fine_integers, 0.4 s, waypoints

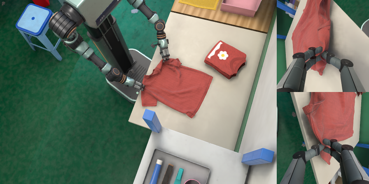R 337 -149 45, 62 29 -73, 73 13 68, 0, tips 0 -4 142, 12 8 144, -12 7 145. L 335 99 45, 51 -51 -69, -72 18 -67, 0, tips 0 4 142, 12 -8 145, -12 -6 144. Base. Camera 873 -413 1695, -31 13 -94, 76 63 -16
33661,-14939,4475,16253,20816,9345,0,0,-403,14190,1152,750,14441,-1151,748,14455,33459,9918,4454,-15307,22908,-11603,0,0,447,14204,1152,-775,14506,-1151,-561,14440,0,0,0

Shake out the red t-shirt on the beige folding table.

33405,-14955,4120,16260,20833,9335,0,0,1189,13260,1151,-605,13800,-1152,-733,13756,33218,9964,4077,-15371,22831,-11578,39,0,-1129,13293,1151,779,13773,-1152,737,13823,-2,0,0
